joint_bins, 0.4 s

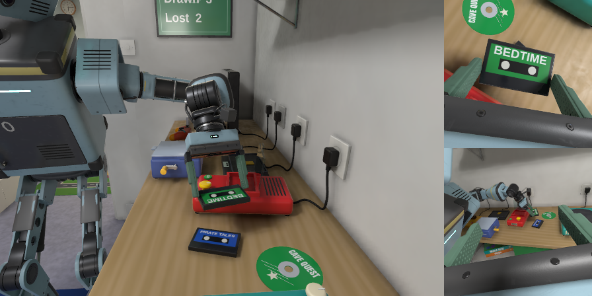R joints 90 29 -15 112 -63 72 -25, 442 -90 425, -9 99 -7, 99 10 8, 110. L joints -18 75 53 123 -113 66 28, 450 514 112, 55 6 -83, 10 -99 0, 99. Torso joints 337. Camera 912 408 366, -92 22 -33, 23 97 0

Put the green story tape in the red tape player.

128 128 128 128 128 128 128 255 129 119 131 149 98 160 191 223 128
